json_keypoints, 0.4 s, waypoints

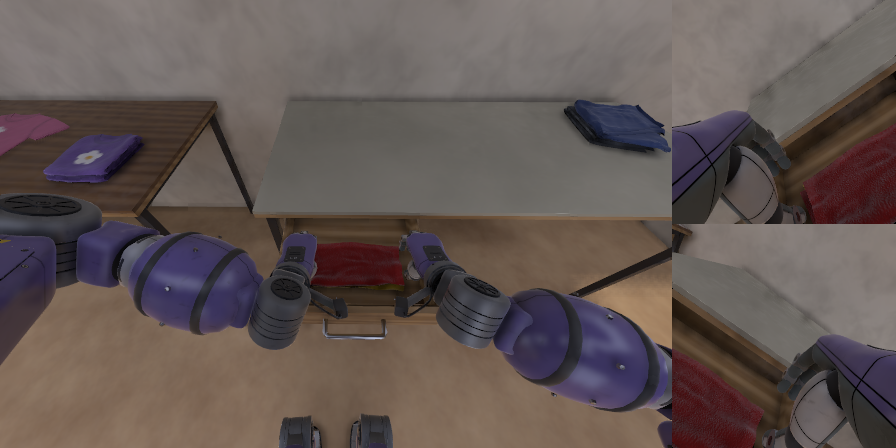R 428 -161 813, 31 0 -95, 95 -1 31, 42, tips 15 18 124, 21 76 125, 4 76 125, -12 75 122. L 427 60 812, 31 1 -95, -95 0 -31, 43, tips 15 -18 124, 21 -76 126, 4 -76 125, -13 -76 122. Base. Head 0 52. Camera 174 0 1265, 62 0 -78, 0 -100 0
{"right": {"points": [391.0, -161.0, 927.5, 398.2, -161.2, 803.7, 457.6, -161.6, 822.9], "thumb": [15.1, 18.3, 124.1], "index": [21.2, 75.7, 125.2], "middle": [3.9, 75.7, 125.4], "ring": [-12.3, 75.4, 121.9]}, "left": {"points": [389.7, 59.2, 926.0, 397.0, 60.2, 802.2, 456.7, 59.9, 821.6], "thumb": [15.1, -17.9, 124.2], "index": [20.9, -75.6, 125.5], "middle": [3.9, -75.6, 125.0], "ring": [-12.7, -75.6, 122.1]}, "base": [0.0, 0.0, 0.000], "head": [0.001, 0.901]}

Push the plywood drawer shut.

{"right": {"points": [343.9, -141.1, 920.7, 373.9, -141.5, 801.8, 419.1, -141.8, 823.8], "thumb": [15.2, 24.5, 124.1], "index": [21.1, 69.3, 125.1], "middle": [4.0, 67.5, 125.4], "ring": [-12.3, 66.2, 121.9]}, "left": {"points": [383.4, 83.0, 930.1, 396.2, 83.5, 806.7, 455.0, 83.3, 828.8], "thumb": [14.9, -17.8, 124.3], "index": [20.7, -76.3, 125.3], "middle": [3.8, -75.7, 125.0]}, "base": [0.1, 0.0, 0.000]}
